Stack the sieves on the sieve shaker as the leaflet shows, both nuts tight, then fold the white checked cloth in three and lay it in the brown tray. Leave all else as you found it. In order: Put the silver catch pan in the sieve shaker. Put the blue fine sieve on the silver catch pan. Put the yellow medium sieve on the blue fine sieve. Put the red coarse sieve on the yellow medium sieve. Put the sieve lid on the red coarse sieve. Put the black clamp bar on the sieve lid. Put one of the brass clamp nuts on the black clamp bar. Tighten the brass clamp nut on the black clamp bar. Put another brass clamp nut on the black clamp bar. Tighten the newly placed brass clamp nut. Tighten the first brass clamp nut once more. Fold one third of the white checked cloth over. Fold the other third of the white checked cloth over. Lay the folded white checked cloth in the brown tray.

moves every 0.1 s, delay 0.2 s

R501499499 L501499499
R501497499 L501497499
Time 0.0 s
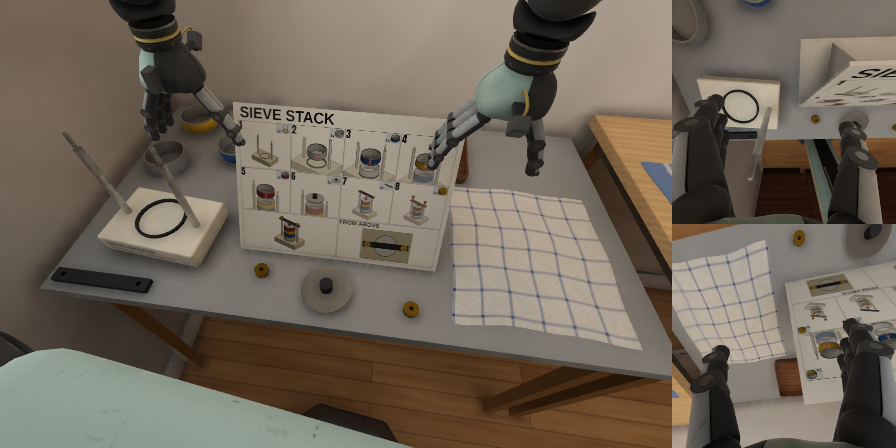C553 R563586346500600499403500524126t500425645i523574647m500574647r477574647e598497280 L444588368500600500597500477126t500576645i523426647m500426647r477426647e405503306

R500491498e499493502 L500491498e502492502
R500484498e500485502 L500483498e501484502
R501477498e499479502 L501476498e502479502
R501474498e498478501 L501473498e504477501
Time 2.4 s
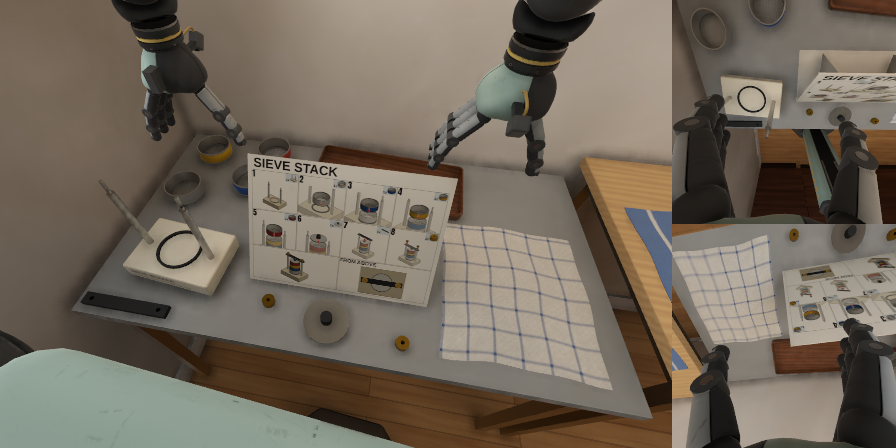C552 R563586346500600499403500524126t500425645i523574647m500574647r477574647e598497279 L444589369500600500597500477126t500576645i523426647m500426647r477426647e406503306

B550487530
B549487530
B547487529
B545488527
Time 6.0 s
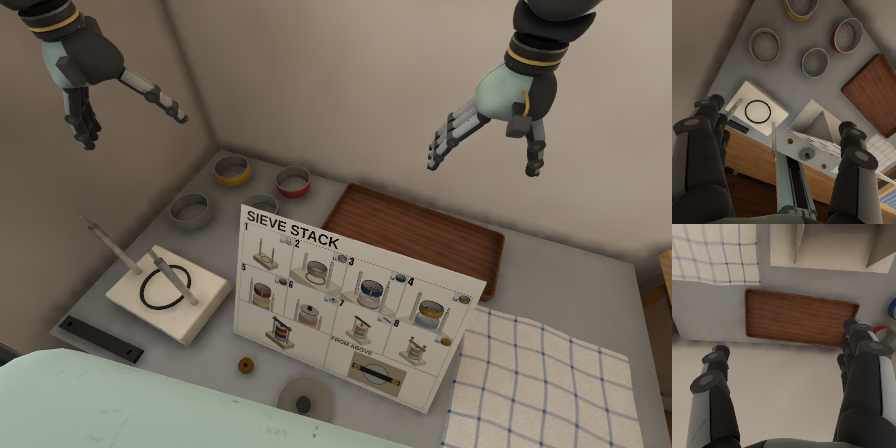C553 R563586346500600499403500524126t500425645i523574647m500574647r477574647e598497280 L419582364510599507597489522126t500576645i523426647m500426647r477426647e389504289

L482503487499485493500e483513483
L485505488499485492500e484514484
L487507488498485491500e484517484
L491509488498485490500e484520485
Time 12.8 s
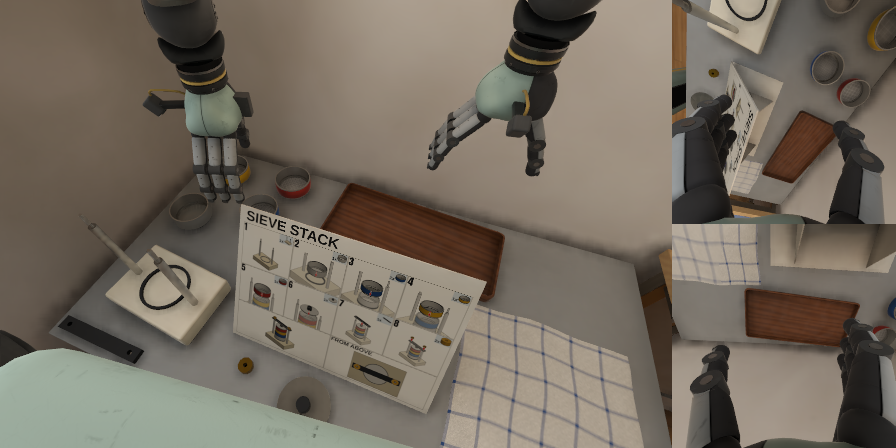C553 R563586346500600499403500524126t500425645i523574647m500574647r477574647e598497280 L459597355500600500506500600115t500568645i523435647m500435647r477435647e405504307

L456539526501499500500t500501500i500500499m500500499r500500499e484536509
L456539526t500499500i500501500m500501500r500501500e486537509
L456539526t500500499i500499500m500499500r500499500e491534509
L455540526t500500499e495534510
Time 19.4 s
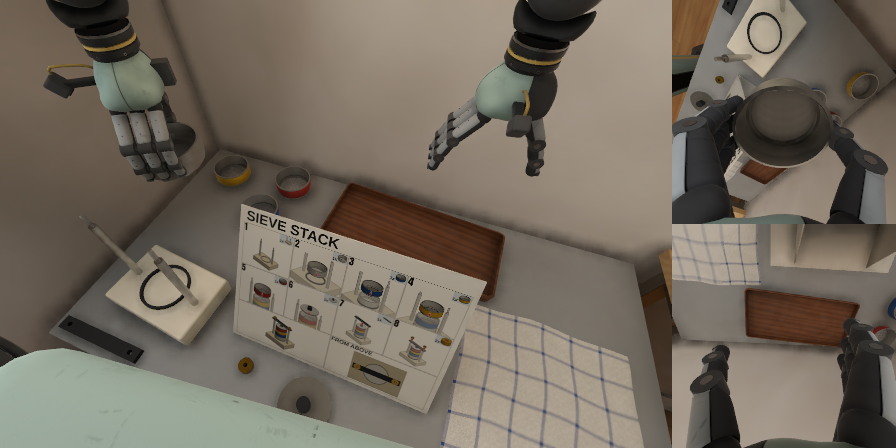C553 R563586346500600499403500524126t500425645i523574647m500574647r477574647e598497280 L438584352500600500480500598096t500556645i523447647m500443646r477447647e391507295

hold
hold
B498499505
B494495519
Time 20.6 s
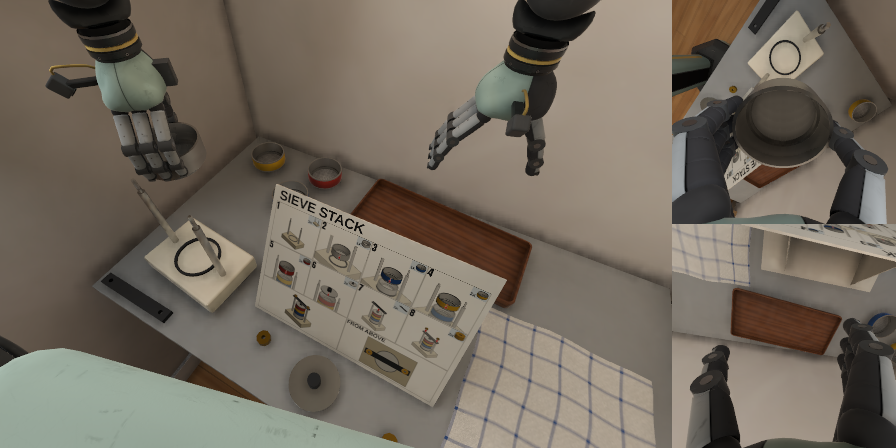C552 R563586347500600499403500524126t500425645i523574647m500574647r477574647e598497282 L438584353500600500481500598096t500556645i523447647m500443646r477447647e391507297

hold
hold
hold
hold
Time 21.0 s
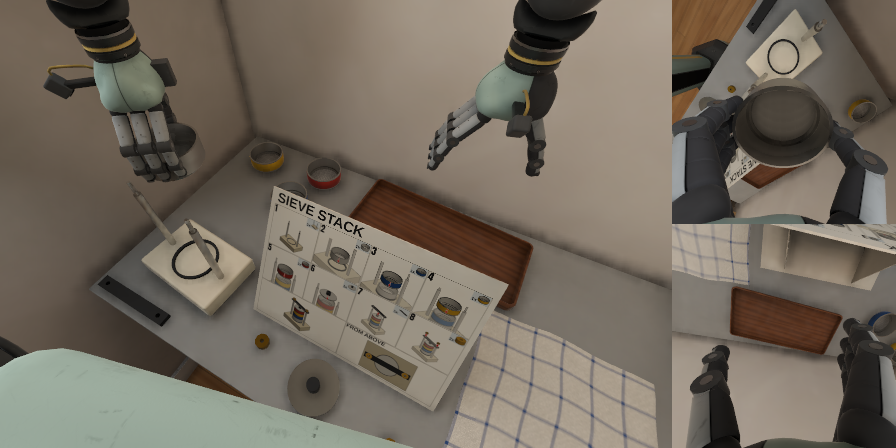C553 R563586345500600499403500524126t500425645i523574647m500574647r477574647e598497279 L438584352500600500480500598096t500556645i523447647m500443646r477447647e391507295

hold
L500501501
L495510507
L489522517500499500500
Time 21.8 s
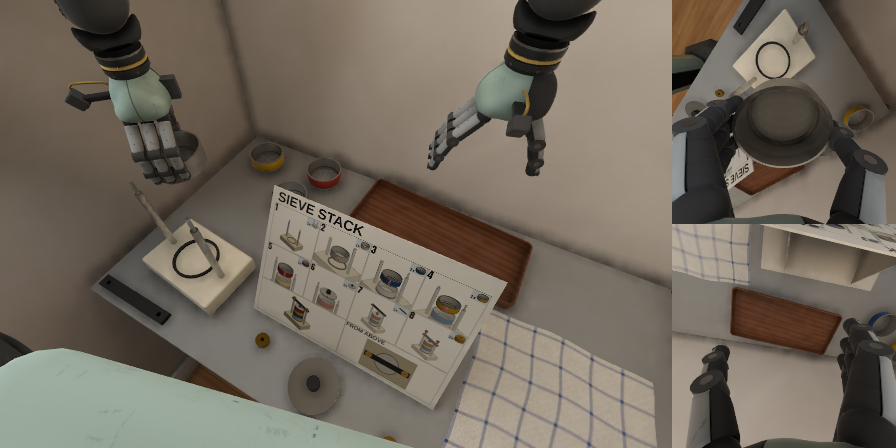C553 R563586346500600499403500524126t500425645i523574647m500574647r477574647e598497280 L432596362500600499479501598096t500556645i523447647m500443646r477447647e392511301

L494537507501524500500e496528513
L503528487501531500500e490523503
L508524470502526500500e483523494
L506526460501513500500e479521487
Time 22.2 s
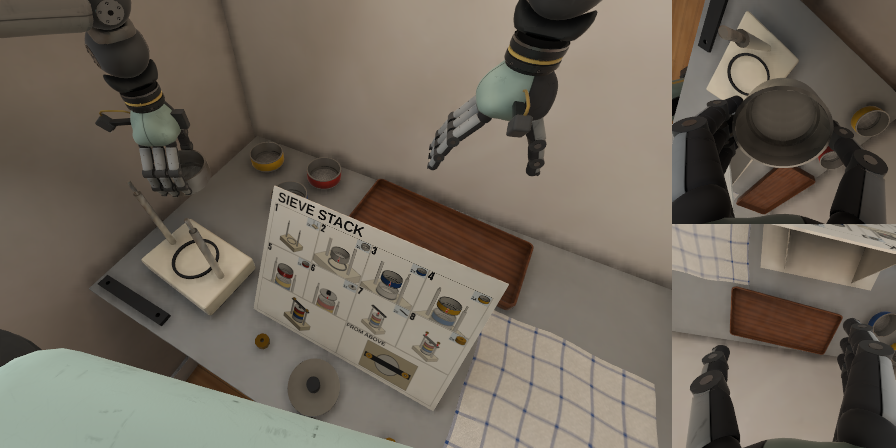C553 R563586345500600499403500524126t500425645i523574647m500574647r477574647e598497279 L427613370500600499498501600096t500556645i523447647m500443646r477447647e393522308

L499524461501492500500e479519484
L494525464500475500500
L493534471499471499500e483529488
L494542478499477500500e488533494
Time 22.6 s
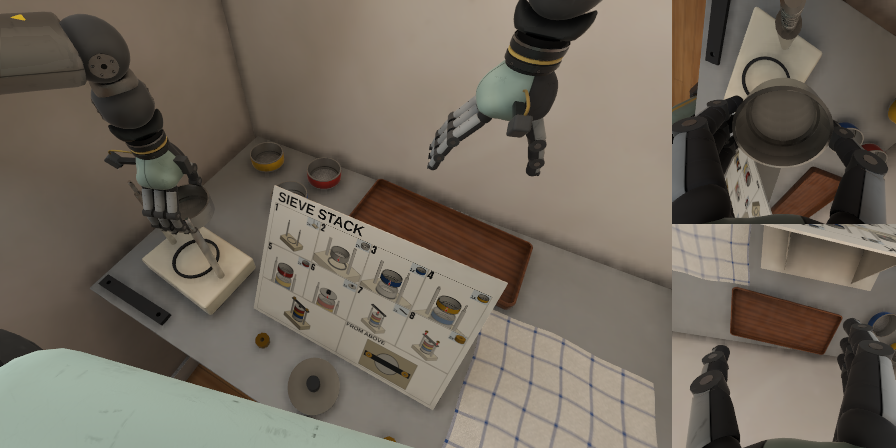C553 R563586346500600499403500524126t500425645i523574647m500574647r477574647e598497280 L428625357500600501516499599096t500556645i523447647m500443646r477447647e383531303

L496540487500486500500e496525500
L499531495500494500500e499517503
L500517497
L501504498
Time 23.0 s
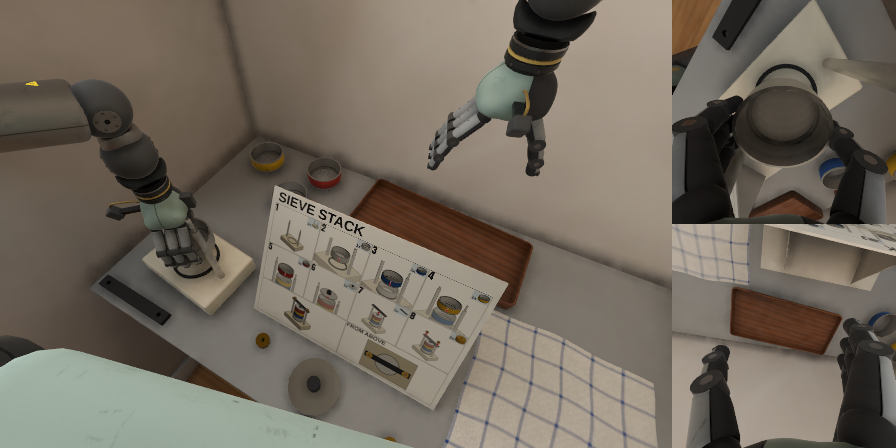C553 R563586346500600499403500524126t500425645i523574647m500574647r477574647e599497280 L426644347500600500481500598096t500556645i523447647m500443646r477447647e378543299

hold
hold
hold
hold
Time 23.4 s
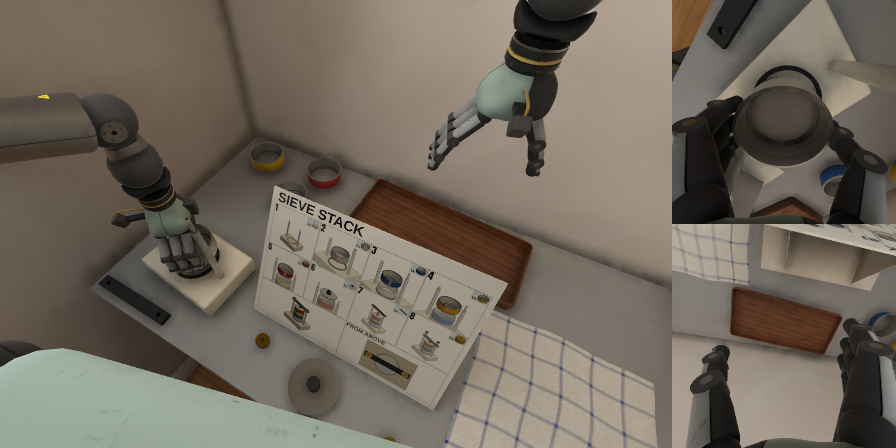C553 R563586346500600499403500524126t500425645i523574647m500574647r477574647e598497280 L426647347500600500480500598096t500556645i523447647m500443646r477447647e378546299

L500499499
L500499500
L500498499
hold
hold
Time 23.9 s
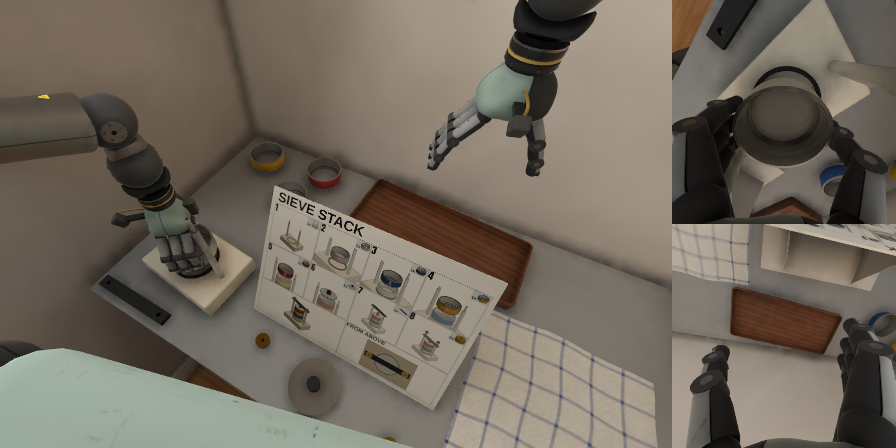C553 R563586346500600499403500524126t500425645i523574647m500574647r477574647e598497280 L425647347500600500480500598096t500556645i523447647m500443646r477447647e378546299

hold
L497505501501500500500
L494512502e500510501
L495512500
L499510499
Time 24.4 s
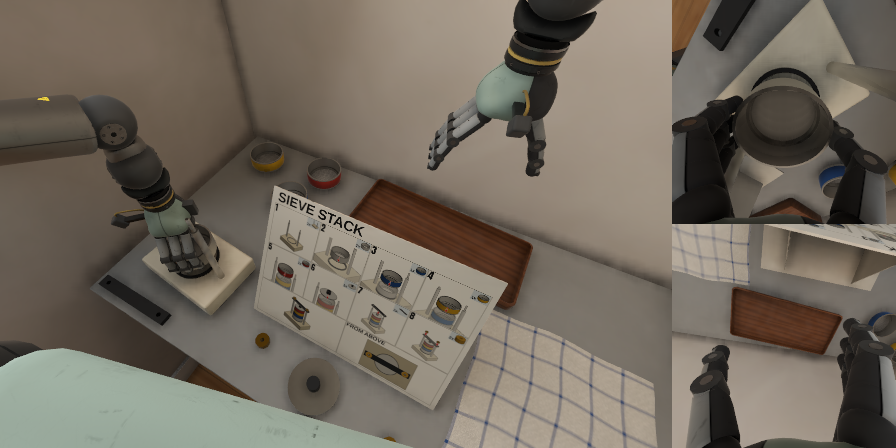C553 R563586346500600499403500524126t500425645i523574647m500574647r477574647e598497280 L424649348500600500480500598096t500556645i523447647m500443646r477447647e378546299

L501508500
L501508499
L501504498
hold
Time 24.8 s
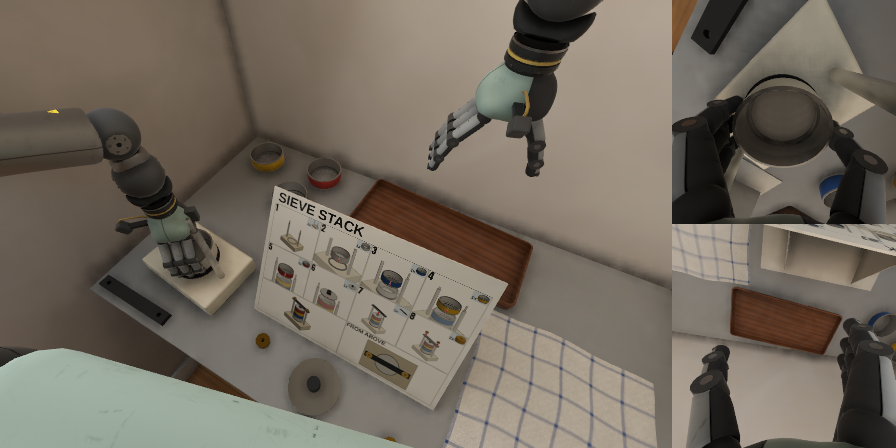C553 R563586346500600499403500524126t500425645i523574647m500574647r477574647e599497280 L424654348500600500480500598096t500556645i523447647m500443646r477447647e378549300

L500499499
hold
hold
L501500499
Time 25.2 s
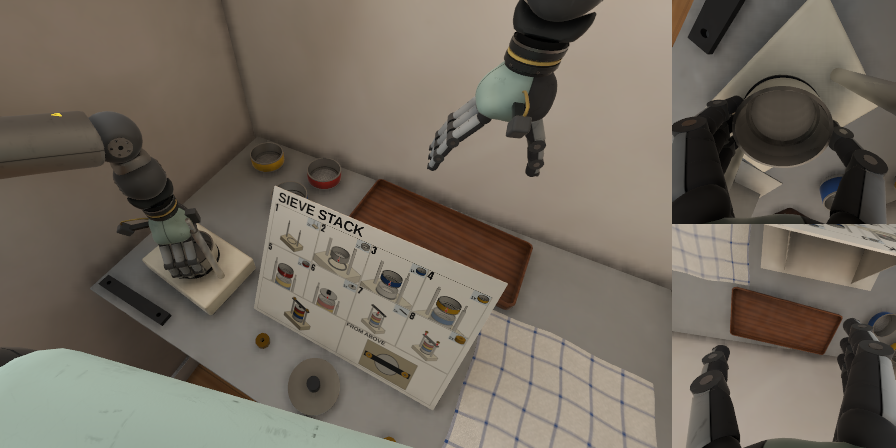C553 R563586346500600499403500524126t500425645i523574647m500574647r477574647e598497280 L424655348500600500480500598096t500556645i523447647m500443646r477447647e378550300

L501501499
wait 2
Lt500492501i500504501m500507501r500503501
L500500499t500500501i500500501m500500501r500500501
Lt500501500i500499500m500499500r500499500
hold
Lt500501500i500499500m500499500r500499500
L501499498t500501500i500499500r500499500
Lt500505500i500495500m500495500r500495500
Lt500508500i500491500m500493500r500491500
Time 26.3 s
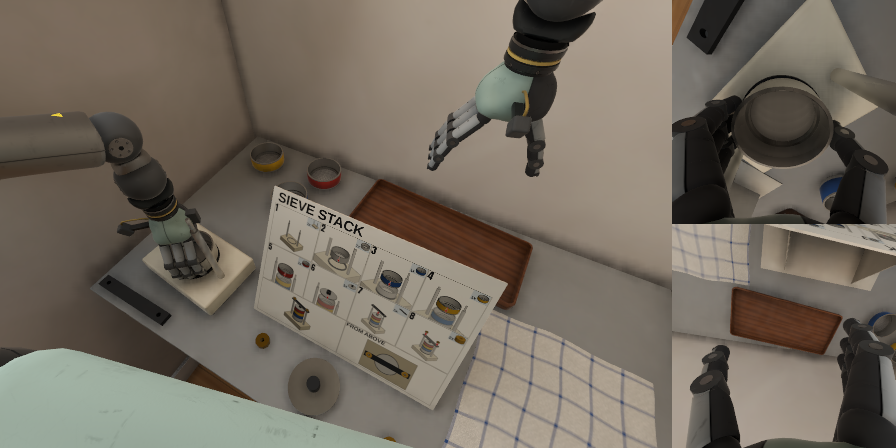C553 R563586346500600499403500524126t500425645i523574647m500574647r477574647e598497280 L423655348500600500480500598101t500558645i523444647m500440647r477445647e378550300

Lm500495500
Lt500504500i500496500m500499500
Lm500502500
L500493499
L501478499m500501500
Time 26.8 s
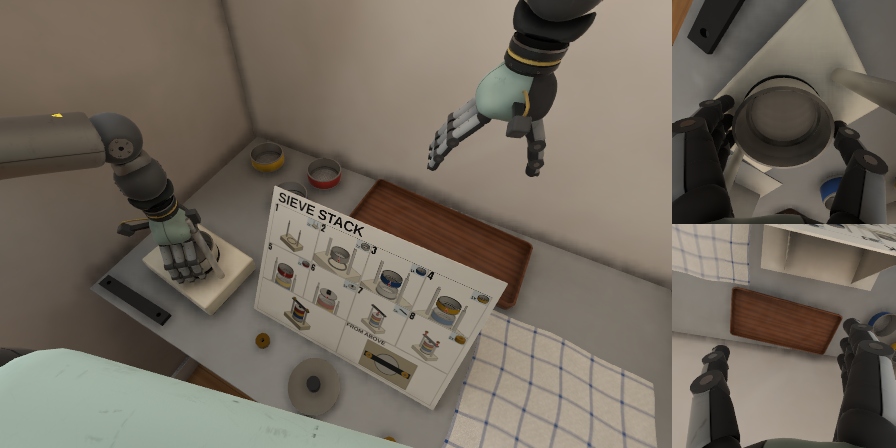C553 R563586346500600499403500524126t500425645i523574647m500574647r477574647e598497280 L424655348500600500480500598114t500566645i523436647m500434647r477436647e378550300

L501462501
L501449507
L500445516
L500450531e515477517
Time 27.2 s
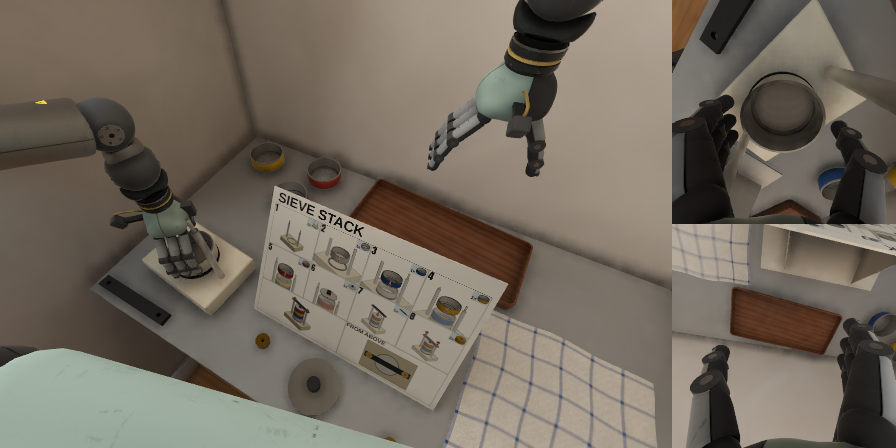C553 R563586346500600499403500524126t500425645i523574647m500574647r477574647e598497280 L424646349500600501480499598112t500566645i523436647m500436647r477436647e377548298

L500461545e525473528
L499475556500499501500e533477535
L501489560e540486540
L506499561e548492543
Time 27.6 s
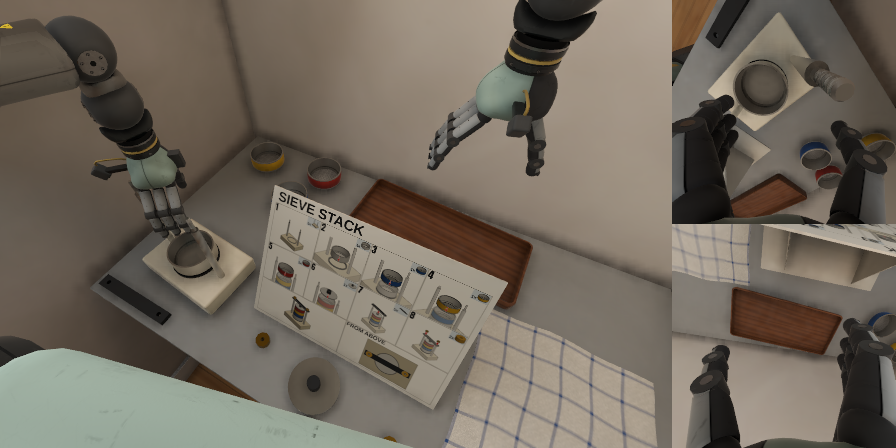C553 R563586346500600499403500524126t500425645i523574647m500574647r477574647e598497281 L423625362501600501480500598112t500566645i523436647m500436647r477436647e382539303

L516506558501499500500e554498543
L530513548
L543519535501499501500
L552523519
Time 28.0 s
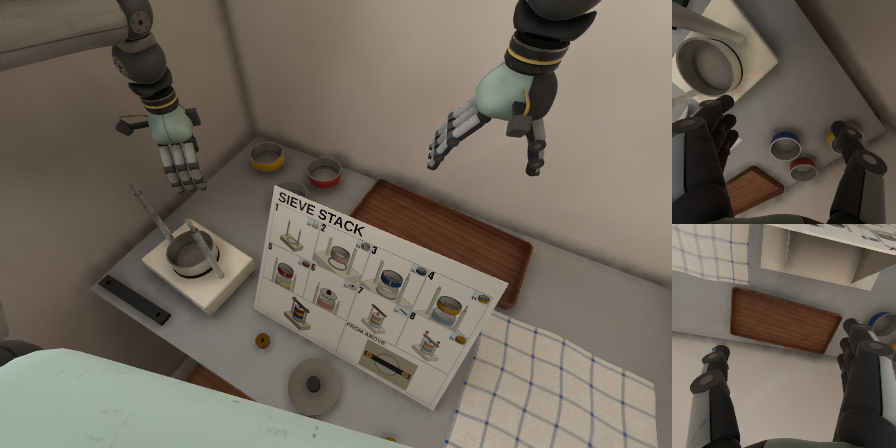C553 R563586346500600499403500524126t500425645i523574647m500574647r477574647e598497280 L426624388500600500479500598112t500566645i523436647m500436647r477436647e401535320

L557525507501499500500
L558526500
L556525498501499500500
L554524497
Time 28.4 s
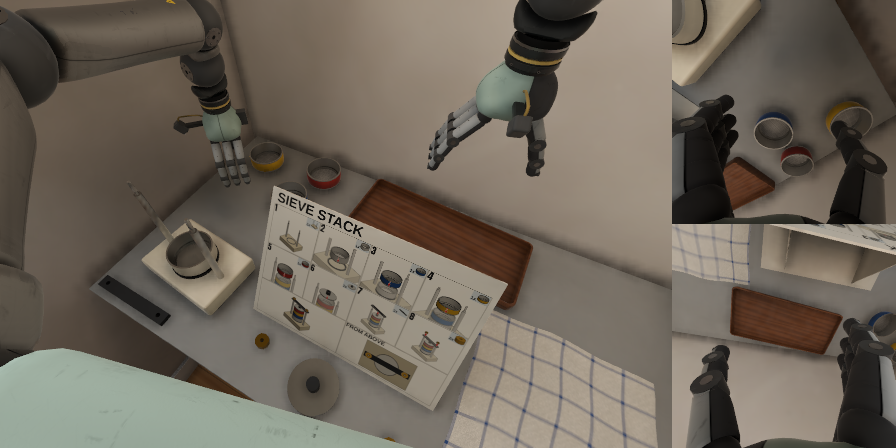C553 R563586345500600499403500524126t500425645i523574647m500574647r477574647e598497279 L447634399500600500477500597112t500566645i523436647m500436647r477436647e421541332

L545523497
L527524497
L513521498
L504511499
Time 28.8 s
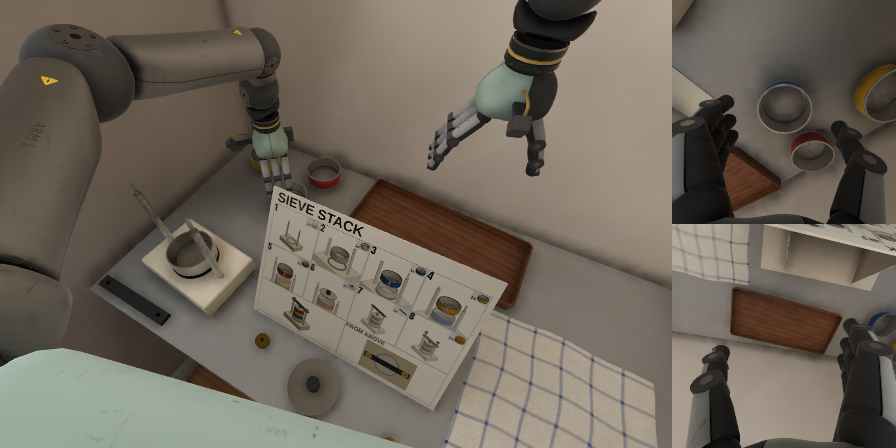C553 R563586345500600499403500524126t500425645i523574647m500574647r477574647e598497280 L470645398499600500476500597112t500566645i523436647m500436647r477436647e435548336

hold
hold
hold
hold
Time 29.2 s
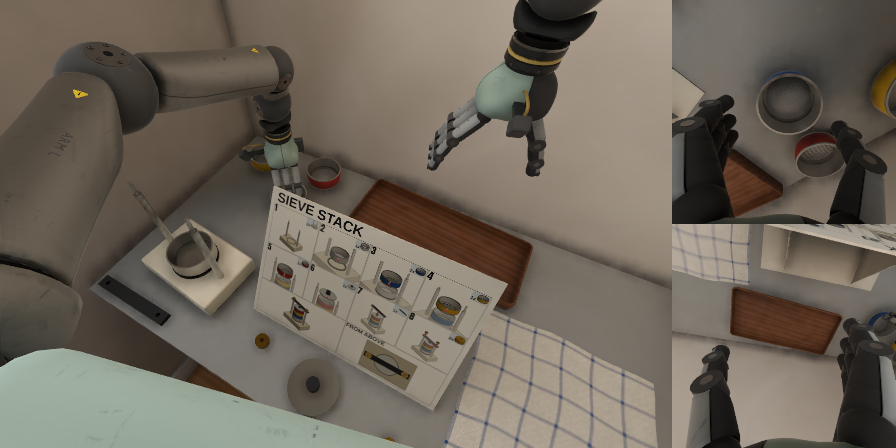C553 R563586345500600499403500524126t500425645i523574647m500574647r477574647e598497280 L473651398500600501477499597112t500566645i523436647m500436647r477436647e439552337

L499515502t500499500m500501500
L499532504499499500500t500497500i500503500m500503500r500503500
L499538503t500493500i500506500m500506500r500506500
L500532501t500491500i500509500m500509500r500509500
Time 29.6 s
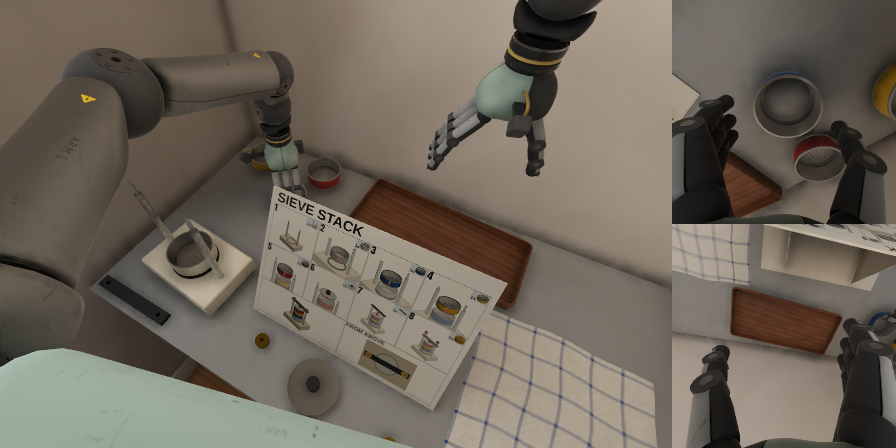C553 R563586346500600499403500524126t500425645i523574647m500574647r477574647e598497280 L473653399500600501476499597112t500566645i523436647m500436647r477436647e440554337

L500518499t500490499i500510499m500510500r500510499
L500505498t500492500i500504500m500505500r500503500
Lt500506500i500504500m500500501r500503500
Lt500501501i500502500m500503501r500501500
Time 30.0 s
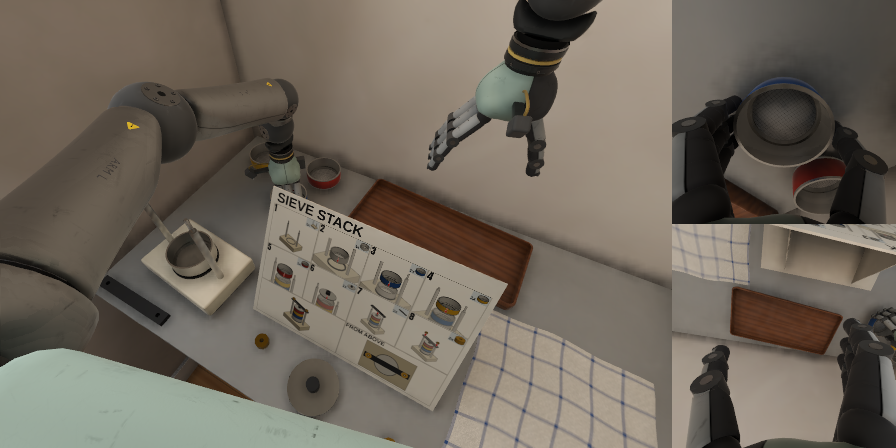C553 R563586345500600499403500524126t500425645i523574647m500574647r477574647e598497279 L473667400500600499476501597097t500558645i523446647m500443646r477446647e447563337

Lt500493501i500505500m500507501r500505500
Lt500483501i500508500m500510500r500508500
Lt500483501i500508500m500510500r500508500
Lt500482500i500511500m500514500r500510500
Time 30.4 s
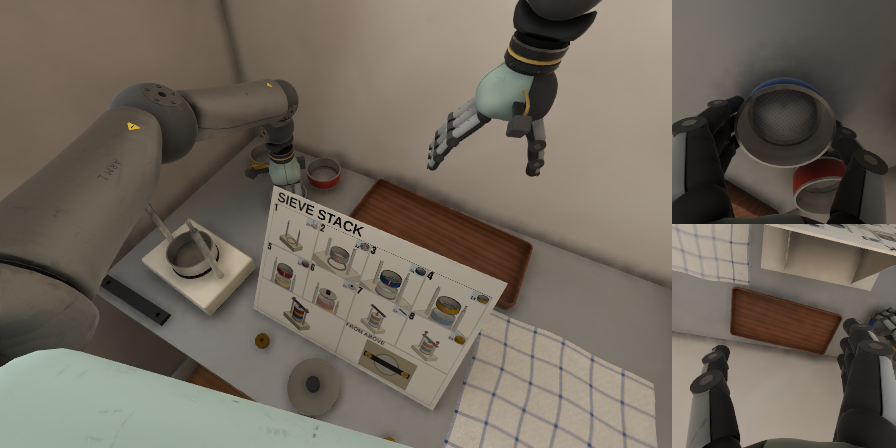C553 R563586345500600499403500524126t500425645i523574647m500574647r477574647e598497280 L473667400500600500476500597097t500559645i523448646m500444647r477448647e447564337

Li500512500
Lr500510500
L499498497t500482501
hold
hold
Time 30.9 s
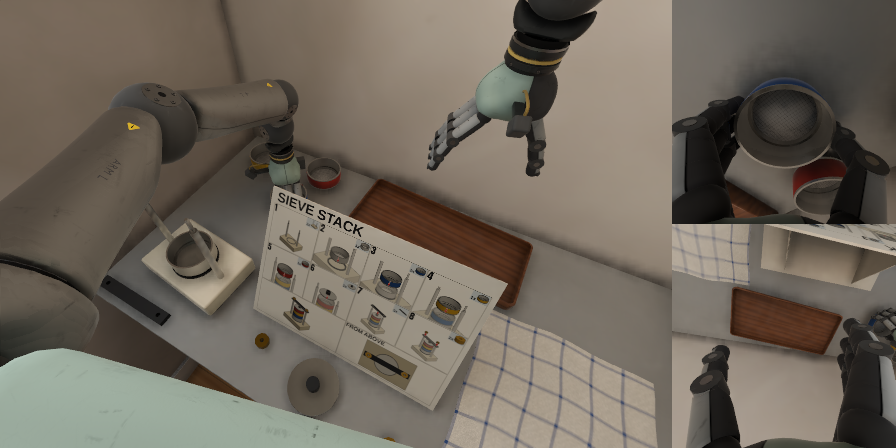C553 R563586345500600499403500524126t500425645i523574647m500574647r477574647e598497280 L473667400500600500476500597096t500558645i523449646m500445646r477449647e447564337

Lt500483501i500510500r500509500
hold
Lt500484501m500512500r500508500
L500490498i500509500
L500476498
L500459498
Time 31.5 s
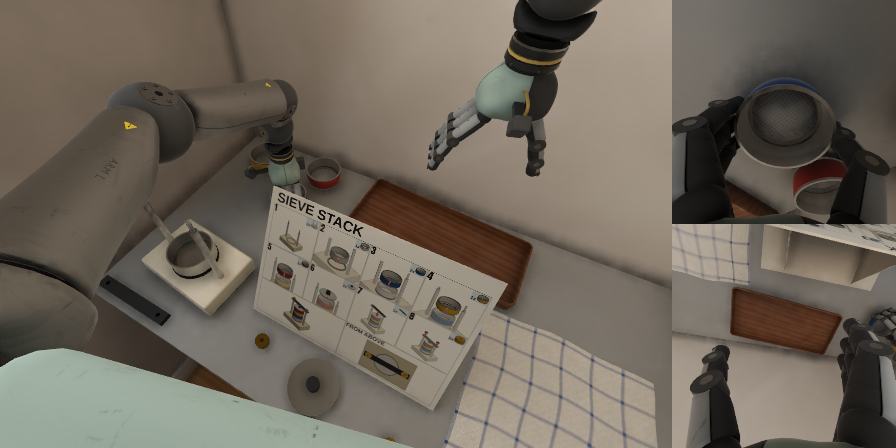C553 R563586345500600499403500524126t500425645i523574647m500574647r477574647e598497280 L473667400500600500476500597096t500558645i523449646m500445646r477449647e446563337

L500445498e492466501
L500437498e492462500
L500436498e498465498
L498436497e499464496
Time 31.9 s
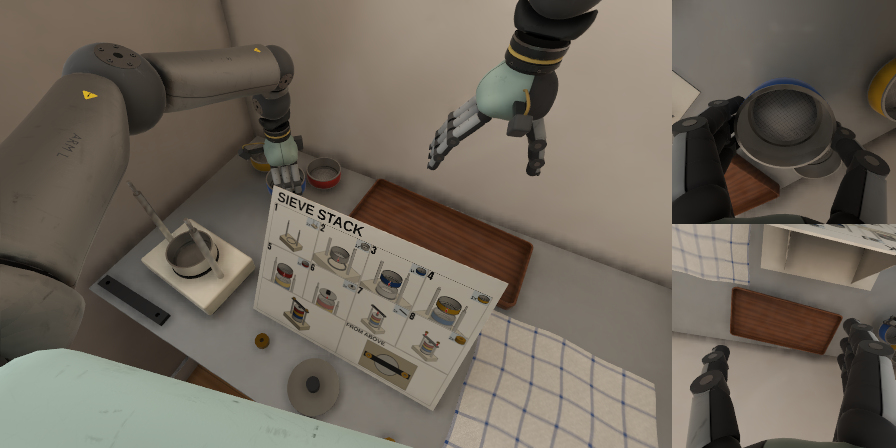C553 R563586345500600499403500524126t500425645i523574647m500574647r477574647e598497279 L473647400500600500476500597096t500558645i523449646m500445646r477449646e441552337

L493440495500501500500e496462493
L482445491e487460489
L467453485e474465486
L455469478499501500500e461478483
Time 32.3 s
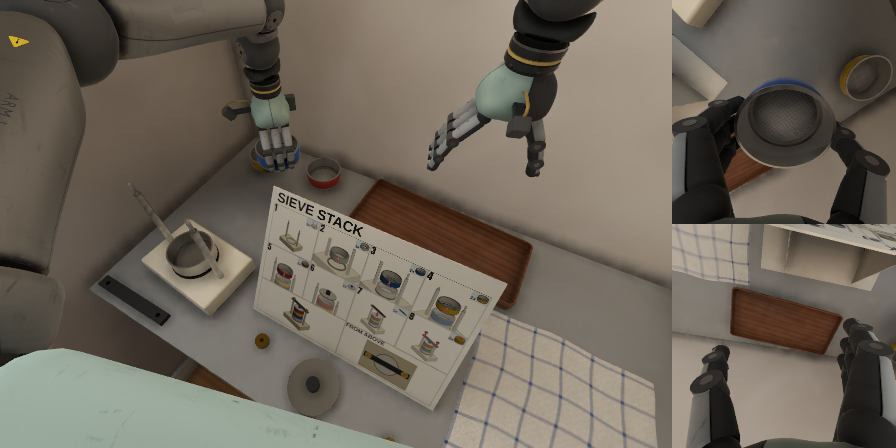C553 R563586345500600499403500524126t500425645i523574647m500574647r477574647e598497280 L470621399500600501477499597096t500558645i523449646m500445646r477449646e436535335

L447484474t500485501m500512501r500507500e452490481
L446498471e450498479
L449506467500501500500e449502475
L456513460
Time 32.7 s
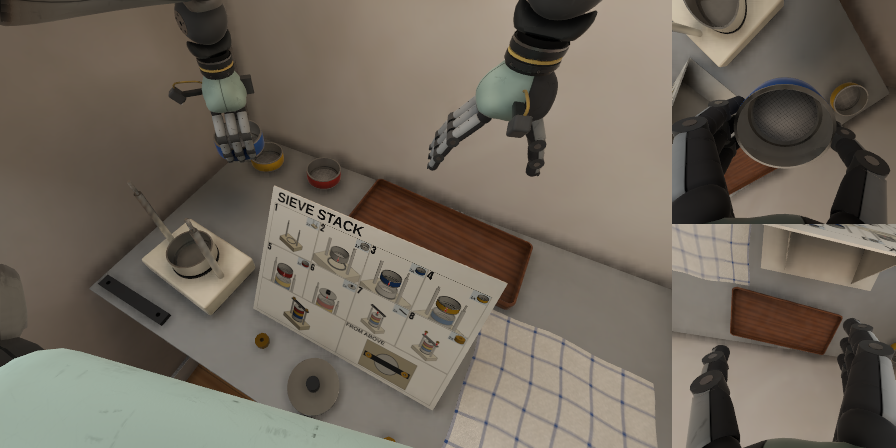C553 R563586345500600499403500524126t500425645i523574647m500574647r477574647e598497280 L453610391500600500477500597096t500558645i523449646m500445646r477449646e418524327

L465520455500501500500
L476526452500501500500
L483532449499501501500
L489532451
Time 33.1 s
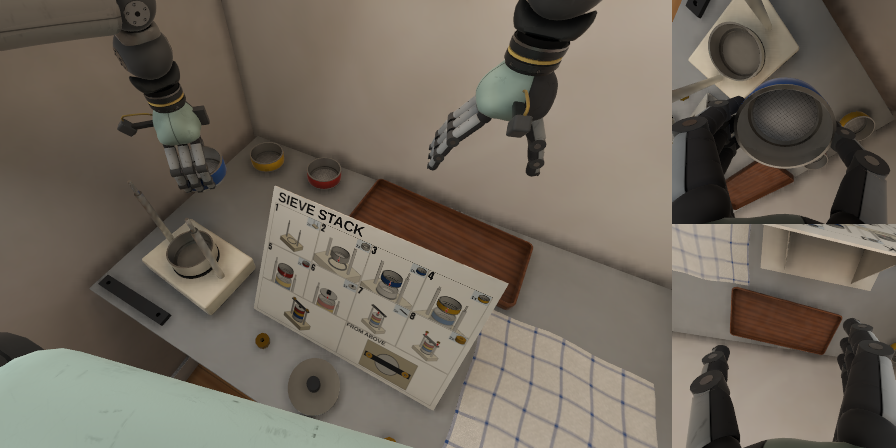C553 R563586346500600499403500524126t500425645i523574647m500574647r477574647e598497280 L432617373501600501479500598096t500559645i523449646m500445646r477449646e395528314

L491531453500501500500
L493528461500501500500
L496524474
L499516487
